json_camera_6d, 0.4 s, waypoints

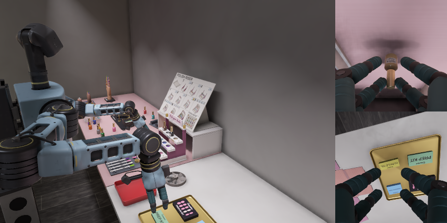R -31 287 742, 13 92 36, -25 -32 91, 28, tips 19 -22 131, 19 22 131, -19 22 131, -19 -22 131. L -138 146 1525, 42 76 49, -45 -29 84, 26, tips 18 21 131, 19 -21 131, -19 -14 132, -19 13 132. Base. Camera 1458, -1 -94 -33
{"right": {"position": [-0.031, 0.287, 0.742], "rotation": [-0.958, 0.212, -0.193, -0.255, -0.320, 0.913], "gripper": 0.028, "thumb": [0.019, -0.022, 0.131], "index": [0.019, 0.022, 0.131], "middle": [-0.019, 0.022, 0.131], "ring": [-0.019, -0.022, 0.131]}, "left": {"position": [-0.138, 0.146, 1.525], "rotation": [-0.788, 0.574, -0.223, -0.452, -0.292, 0.843], "gripper": 0.026, "thumb": [0.018, 0.021, 0.131], "index": [0.019, -0.021, 0.131], "middle": [-0.019, -0.014, 0.132], "ring": [-0.019, 0.013, 0.132]}, "base": [0.000, 0.000, 0.000]}

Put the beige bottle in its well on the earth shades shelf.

{"right": {"position": [-0.032, 0.287, 0.742], "rotation": [-0.958, 0.212, -0.193, -0.255, -0.319, 0.913], "gripper": 0.028, "thumb": [0.019, -0.022, 0.131], "index": [0.019, 0.022, 0.131], "middle": [-0.019, 0.022, 0.132], "ring": [-0.019, -0.021, 0.132]}, "left": {"position": [-0.138, 0.146, 1.525], "rotation": [-0.788, 0.574, -0.223, -0.452, -0.292, 0.843], "gripper": 0.026, "thumb": [0.018, 0.021, 0.131], "index": [0.019, -0.021, 0.131], "middle": [-0.019, -0.008, 0.131], "ring": [-0.019, 0.007, 0.130]}, "base": [0.000, 0.000, 0.000]}
